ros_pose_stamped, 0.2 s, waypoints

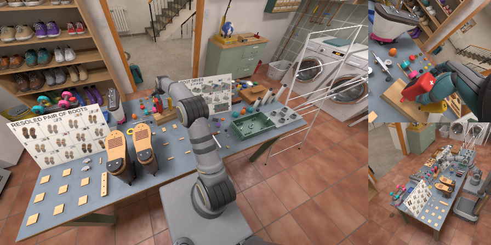R 668 52 210, 0 1 -100, 99 15 0, 58, tips 13 6 105, 18 74 106, 4 77 105. Base. Head -22 50. Camera 11 130 741, 60 -24 -77, -37 -93 0
pose: {position: {x: 0.6675, y: 0.0522, z: 0.2104}, orientation: {x: -0.653, y: -0.758, z: -0.004, w: 0.003}}
gripper: {position: 0.0575}
thumb: {thumb_x: 0.0127, thumb_y: 0.0057, thumb_z: 0.1054}
index: {index_x: 0.0178, index_y: 0.0742, index_z: 0.1059}
middle: {middle_x: 0.0036, middle_y: 0.0774, middle_z: 0.1054}
base: {forward: 0.0000, left: 0.0000, turn_left: 0.000}
head: {pan: -0.382, tilt: 0.872}

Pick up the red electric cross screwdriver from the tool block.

pose: {position: {x: 0.6676, y: 0.0523, z: 0.1921}, orientation: {x: -0.653, y: -0.757, z: -0.002, w: 0.004}}
gripper: {position: 0.0642}
thumb: {thumb_x: 0.0127, thumb_y: 0.0007, thumb_z: 0.1043}
index: {index_x: 0.0178, index_y: 0.0779, index_z: 0.1058}
middle: {middle_x: 0.0036, middle_y: 0.0765, middle_z: 0.1054}
base: {forward: 0.0000, left: -0.0002, turn_left: 0.000}
head: {pan: -0.382, tilt: 0.871}
